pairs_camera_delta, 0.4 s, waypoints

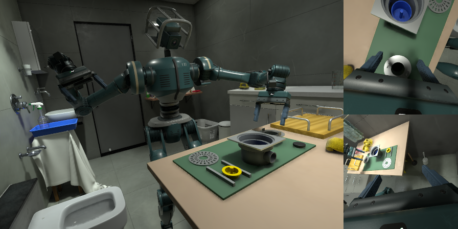R -298 -79 608, 73 62 -27, -64 50 -59, 110. L 405 25 696, -23 97 -3, -61 -12 79, 93. Base. Camera 322, -10 -97 -20

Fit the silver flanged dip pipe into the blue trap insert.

R: position x=+0 y=+0 z=+0 | L: position x=+28 y=+4 z=+29 rotation rx=-0.7 ry=+11.1 rz=+4.6 | base forward=+0 left=+0 turn_left=+0.0
